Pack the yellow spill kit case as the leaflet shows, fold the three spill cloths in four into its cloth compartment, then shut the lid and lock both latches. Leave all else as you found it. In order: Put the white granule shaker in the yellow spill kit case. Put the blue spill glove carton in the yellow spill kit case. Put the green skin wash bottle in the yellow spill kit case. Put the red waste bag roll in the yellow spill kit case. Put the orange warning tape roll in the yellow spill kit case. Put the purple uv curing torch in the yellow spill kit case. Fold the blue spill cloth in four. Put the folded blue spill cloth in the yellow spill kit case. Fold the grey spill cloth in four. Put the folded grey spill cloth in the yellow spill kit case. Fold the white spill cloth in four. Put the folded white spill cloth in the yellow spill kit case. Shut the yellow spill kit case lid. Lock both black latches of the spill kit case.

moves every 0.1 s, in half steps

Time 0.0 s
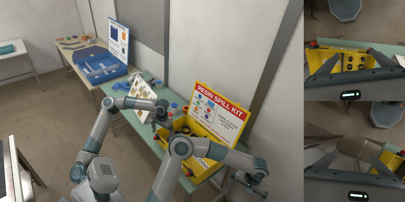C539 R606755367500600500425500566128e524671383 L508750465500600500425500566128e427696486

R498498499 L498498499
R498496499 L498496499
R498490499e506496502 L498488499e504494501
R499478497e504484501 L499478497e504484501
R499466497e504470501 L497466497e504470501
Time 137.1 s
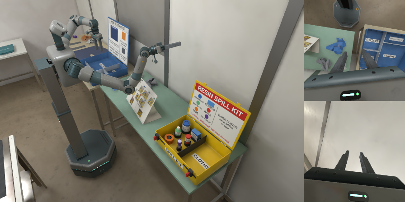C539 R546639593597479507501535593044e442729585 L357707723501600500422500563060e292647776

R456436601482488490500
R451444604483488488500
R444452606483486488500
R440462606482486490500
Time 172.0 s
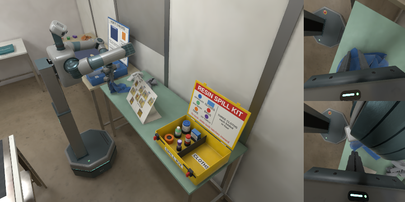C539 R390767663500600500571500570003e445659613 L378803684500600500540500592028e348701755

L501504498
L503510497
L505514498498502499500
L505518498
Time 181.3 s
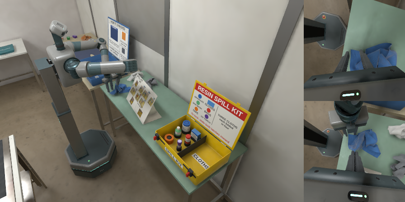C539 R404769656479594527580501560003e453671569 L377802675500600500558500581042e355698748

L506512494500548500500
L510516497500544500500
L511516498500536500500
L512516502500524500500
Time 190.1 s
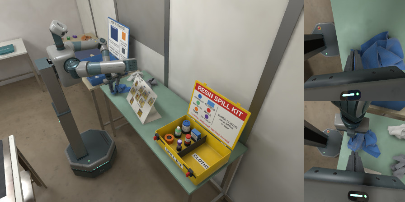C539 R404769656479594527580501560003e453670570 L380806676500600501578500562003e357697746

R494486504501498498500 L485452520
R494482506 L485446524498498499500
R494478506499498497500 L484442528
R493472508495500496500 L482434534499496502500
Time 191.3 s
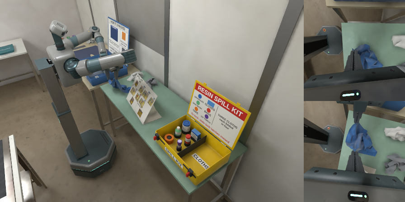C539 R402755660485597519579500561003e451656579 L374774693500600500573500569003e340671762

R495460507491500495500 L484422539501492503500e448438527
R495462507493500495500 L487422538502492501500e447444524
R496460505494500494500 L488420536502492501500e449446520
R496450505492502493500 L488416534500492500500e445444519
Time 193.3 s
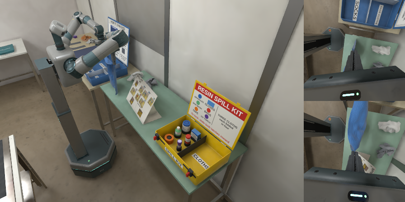C539 R403717663500600499582500557003e438627589 L370718713500600500561500580003e307637769

hold
hold
R499498497
R501498496 L499498496
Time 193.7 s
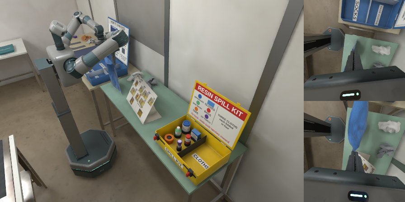C539 R403717663500600500582500557003e438627589 L370718713500600500561500580003e307637769

hold
hold
hold
hold
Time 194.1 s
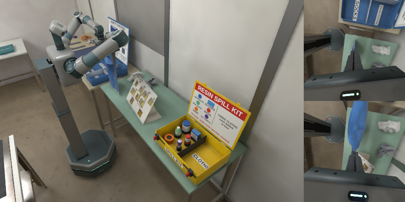C539 R404717663500600500582500557003e438627589 L370718712500600500561500580003e308637768

hold
hold
hold
hold
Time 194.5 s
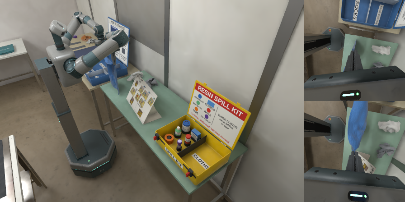C539 R404717663500600500582500557003e438627589 L370718712500600500561500580003e308637768

hold
hold
hold
hold
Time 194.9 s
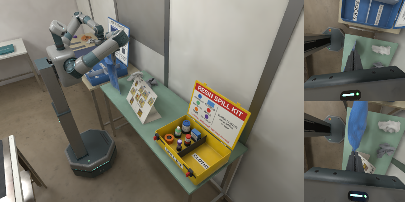C539 R404717663500600500582500557003e438627589 L370718712500600500561500580003e308637769

hold
hold
hold
hold
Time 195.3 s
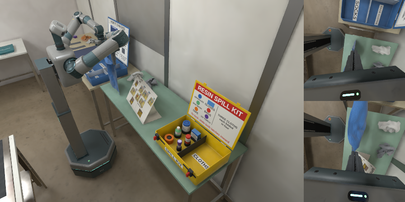C539 R404717663500600500582500557003e438627589 L370718712500600500561500580003e308637769

hold
hold
hold
hold
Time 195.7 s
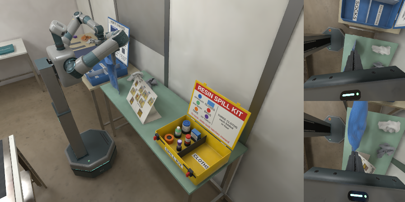C539 R404717663500600500582500557003e438627589 L370718712500600500561500580003e308637769

hold
hold
hold
hold
hold
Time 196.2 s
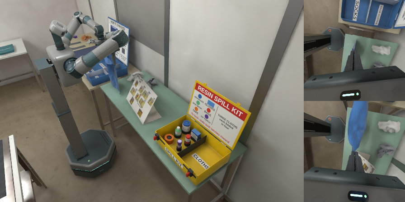C539 R404717663500600500582500557003e438627589 L370718712500600500561500580003e308637769

hold
hold
hold
hold
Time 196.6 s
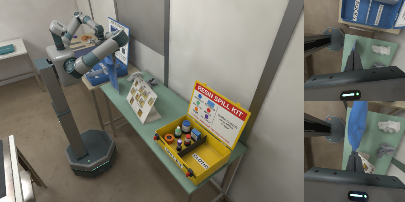C539 R404717663500600500582500557003e438627589 L370718712500600500561500580003e308637769

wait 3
R496498494 L494498498
R493498491 L489498496500502500500
R484498484 L482496492500504500500
R480496478 L472496488500508500500
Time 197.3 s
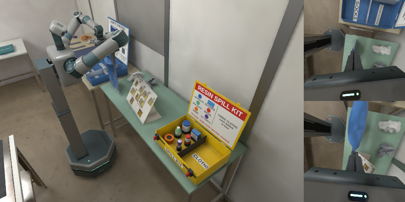C539 R403717662500600500582500557003e438627588 L368718712500600500562500579003e307637769

R472496471 L465494486500510500500e485494501
R469494468 L459494484500512500500
R466494465 L456492481500512500500
R466494465e493486485 L456492481500512500500
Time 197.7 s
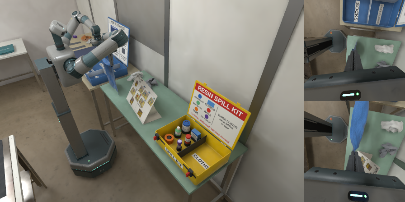C539 R398716657500600500582500557003e438625586 L362717709500600500567500575003e304636769

R466496465 L456494481500512500500
R468496465 L456496481500512500500
R470498471 L462502482
R474502476 L469506485
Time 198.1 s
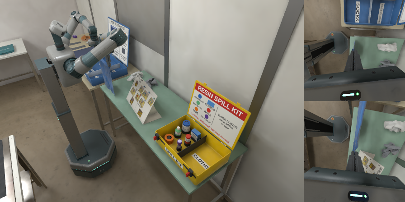C539 R393716652500600500582500557003e436623584 L355717707500600500571500570003e301635770

R484508486 L481512489
R494514494 L491518495499496502500e509504499
R506518502 L506522502499494502500
R516522508 L518524510500492500500
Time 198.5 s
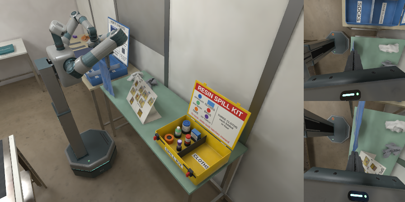C539 R392718651500600500583500557003e437623584 L354720706499600499570501572003e301636770

R523524514 L524524517502490501500
R526524517 L526524517503490499500
R526522517 L526522517503490499500
R526522515 L526524517501490498500
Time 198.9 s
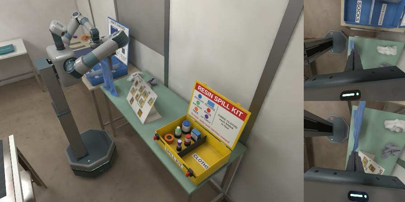C539 R396722654500600499583501557003e439627586 L359724709500600500566500575003e303639771

R526522515 L524524517500490500500
R526522515e510518508 L526524517500490500500
R526524517e509518510 L526524517500490500500
R528526518e509520511 L528528518500492500500e516514501
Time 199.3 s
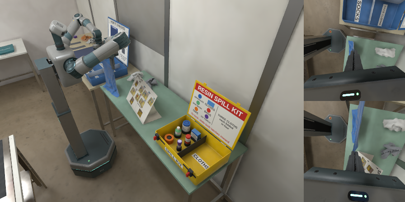C539 R401726657500600500582501557003e440630588 L363728712499600500561501579003e305642772

R530530519 L530530519501492498500e516516501
R531532519 L531532519503492499500
R531534519 L531532521503492499500
R533534520 L531534521500492500500
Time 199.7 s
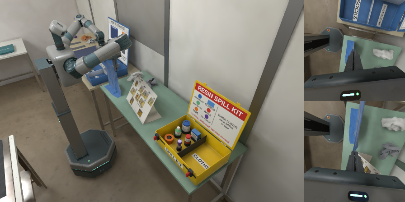C539 R406732661500600499582501557003e442634590 L369734716500600500558500582003e308645772

R531534519 L531532521500490500500
R531534521 L531534521500490500500
R531534521 L531532521
R531534519 L531534521501492498500
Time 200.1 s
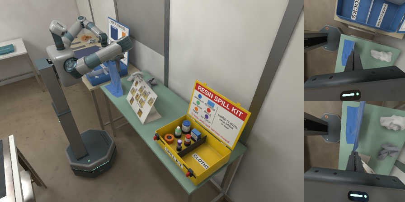C539 R412738665500600499582501557003e444639592 L374739720499600500554501584003e311649772

R531532519 L531534521501492498500
R531532519 L531534519501490498500e522520497
R531532519 L531534521502492501500
R531534519e507526517 L531532521502492501500
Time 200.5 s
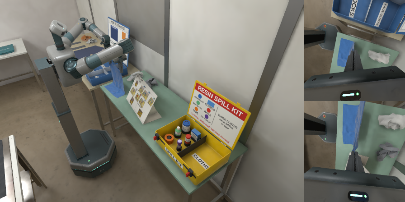C539 R417743668500600499582501557003e446644595 L379745723500600500550501587003e314653772

R531534519e507524517 L529532521502492501500
R531534521 L531534521501492498500
R531534521 L531534521501492498500
R531532521 L531534521501492498500
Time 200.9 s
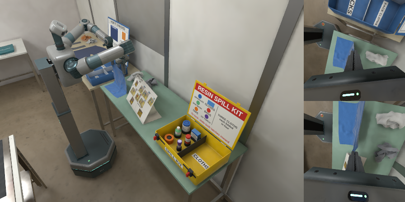C539 R422749672500600499582501557003e447648598 L385751727500600500546500589003e317656772

R531532519 L531532521500490500500
R533534520 L531532519500490500500
R531534519 L531534519500492500500
R531534519 L531534521503492499500
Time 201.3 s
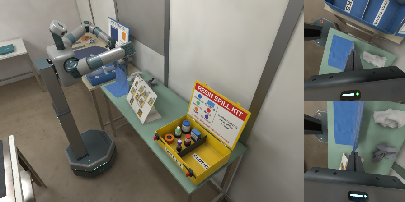C539 R428755676500600499582501557003e448653600 L390757731499600499541501591003e321661772

R531532519 L531534521503492499500
R531532519 L531532521503492499500
R530530519 L528530518500492500500
R526526515 L524526517500492500500
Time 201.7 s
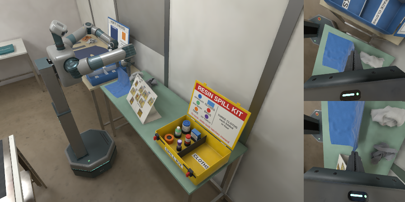C539 R433761679500600499582501557003e448658603 L395763734499600500537501593003e324665771

R519520511 L517518512
R513512506 L512512508
hold
R500502500
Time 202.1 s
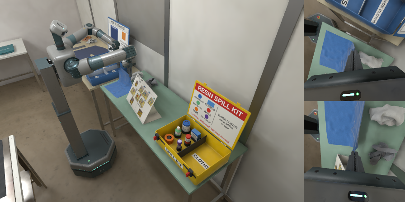C539 R435763681500600500582500557003e448660604 L398765736500600500536501593003e326667770

hold
hold
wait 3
R496500494500498500500 L495500496
R490502492 L490502492500502500500e503494497
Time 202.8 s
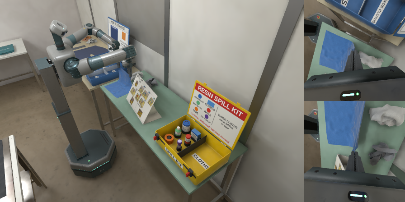C539 R435763681500600500582500557003e448660605 L398765736500600500536500593003e326667770

R484506486e501498498 L482506485500504500500e498498499
R475510481500496500500 L473508480502508501500
R469514474501494498500 L464514470502510501500
R461518472 L458518469503512499500
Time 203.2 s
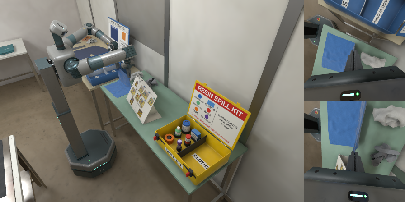C539 R431765678500600500581500559003e448660604 L393767732500600500540500592003e325666771

R460522469500494500500 L457522466500514500500
R457524470 L457524466500516500500
R459530471502496501500 L459528467500516500500
R461534472 L459530467500516500500
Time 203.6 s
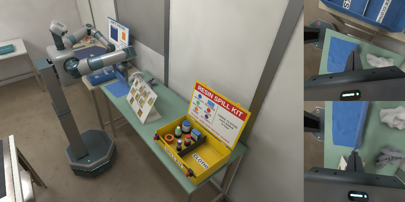C539 R425770674500600500579500561003e449661603 L387771727500600501548499588003e324668772

R463536472 L462532470500516500500
R463536472 L462534470500518500500
R463538472e501520509 L462538470500518500500e504520499
R463538472 L462538470500518500500
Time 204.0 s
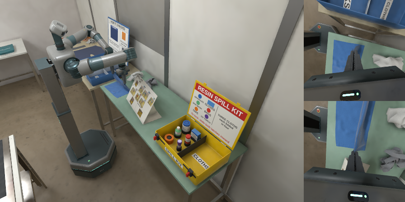C539 R419776669500600501579499561003e450664602 L381778722500600501556499583003e323672772

R464540475 L463538472500516500500
R464540475 L465538473500516500500
R470540477 L468538476500516500500
R472538478 L472536478500514500500
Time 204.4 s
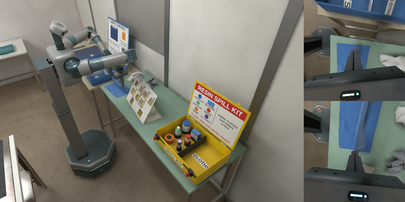C539 R414783665500600501579499561003e450668604 L375784718500600501563499577003e324675772

R475538481 L473536480500512500500
R477538481 L475536481500512500500
R476538483e504542499 L477536481500512500500
R478538484e505556493 L477536481500512500500
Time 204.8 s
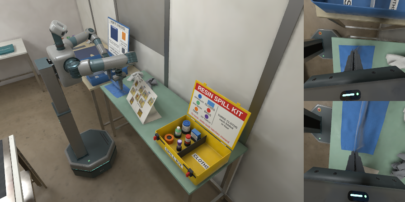C539 R410790663500600501579499561003e450674604 L371790716500600501569500573003e325680772

R478538484e505560491 L477538481500512500500
R481540483 L479538482500512500500
R482536485 L480534485500510500500
R483532488 L484530486500510500500
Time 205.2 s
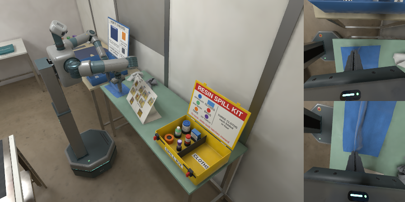C539 R407796660500600501579499561003e451683603 L368796713500600501573500568003e326685772

R486530491 L487528489500508500500
R488528492 L489528490500508500500
R492528493 L490526492500506500500
R492528493 L490524492500506500500
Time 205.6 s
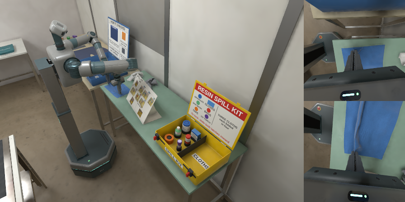C539 R406801659500600501579499561003e451687603 L366801711500600500576500565003e327689771

R492524493 L490522492500506500500
R492520493 L492520493501506498500
R494514494 L493514495
R495510496 L495510496
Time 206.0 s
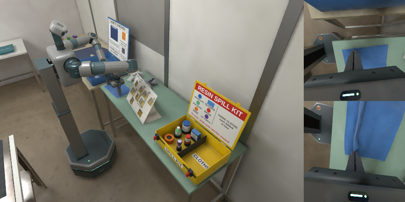C539 R405805658500600501579499561003e450691604 L365805711501600501578499563003e327691771

L497504497500502500500
hold
hold
hold
R499504497 L500504500
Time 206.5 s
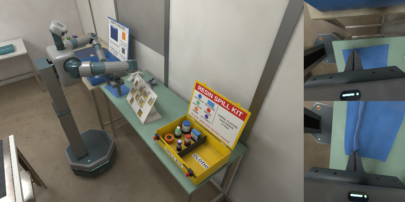C539 R404805658500600501579499561003e450691604 L365805711500600501578499562003e327692770

R499508497 L500508500
R499512497 L498512499
R498512499e499518497 L499512497
R498508499e499516497 Le508502494
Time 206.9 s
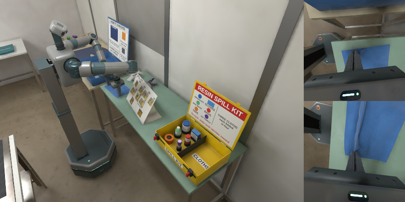C539 R404807658500600501579499561003e450693604 L365807711500600501578500562003e327693770

Re499512497
hold
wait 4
L497500501
hold
